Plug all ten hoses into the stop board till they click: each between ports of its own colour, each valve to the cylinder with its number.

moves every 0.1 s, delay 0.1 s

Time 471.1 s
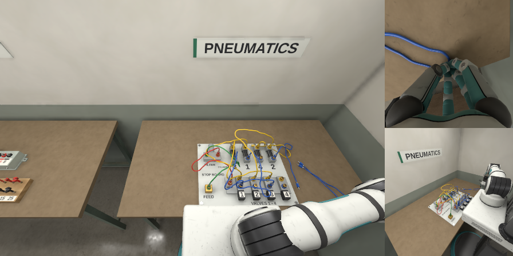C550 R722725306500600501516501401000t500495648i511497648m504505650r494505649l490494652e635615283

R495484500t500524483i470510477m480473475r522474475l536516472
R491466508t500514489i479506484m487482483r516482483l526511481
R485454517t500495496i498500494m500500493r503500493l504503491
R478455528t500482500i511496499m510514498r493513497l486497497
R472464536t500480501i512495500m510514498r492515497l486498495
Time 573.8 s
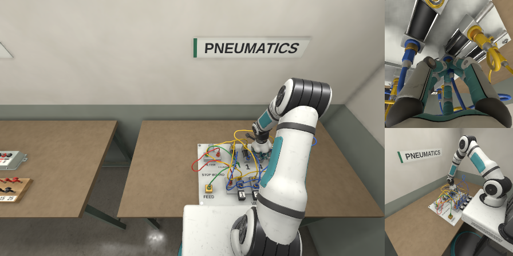C550 R608711373529595489591469472013t500490643i512497644m512512644r488511644l489497645e573564329

Rt500491502i507497501m504508501r498505501l491497501
Rt500490503i508497502m504510502r498506501l491496501
Rt500491503i507497502m502507503r499505502l492496502
Rt500494502i504498502m500502502
R500498499t500495501i504498501m500501501r499503501l496498501
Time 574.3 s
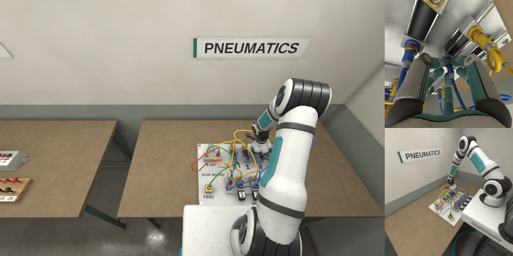C550 R608711373529595489591469472029t500480645i520494645m516521645r486517645l480494645e573564329

R498491500t500493501i507498501m502503501r497505501l493498501
R494481502t500491501i509497501m505507501r495508501l491497501
R487471503501500501500i508498500m504506500
R482464504502500502500t500495500m502503500
R481460503502500503500l497499500
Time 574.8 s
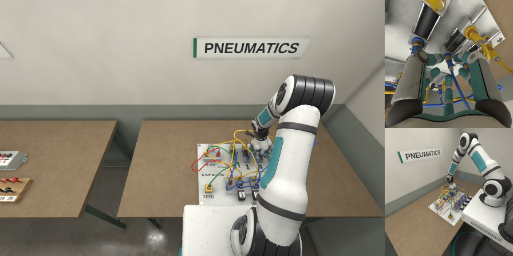C550 R605703374529595490591469472046t500470647i529491647m519526647r482524647l472491647e570559326

R482459500502500504500r499501500
R484458498503500505500
R485458495504500505500
R483459493504500504500
R481461491503500504500
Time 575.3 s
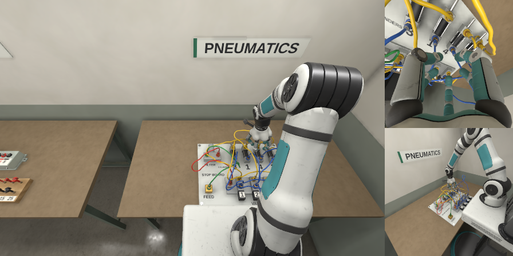C550 R595681375522597496593478470050t500467646i531490646m519527647r481526647l469490647e564544311

R478464489502500503500
R477467489501500502500
R482475491
R488484493500500501500
R495493496
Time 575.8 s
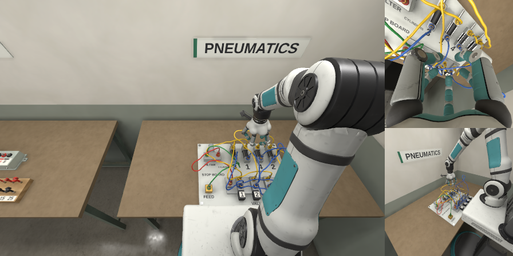C550 R584662370518598500594483470050t500467646i531490646m519527647r481526647l469490647e557534295

hold
hold
hold
R499497496t500498500i502499500m501501500r499502500l499500500
R496493492501500501500t500495500i505498500m503504500r497505500l495498500
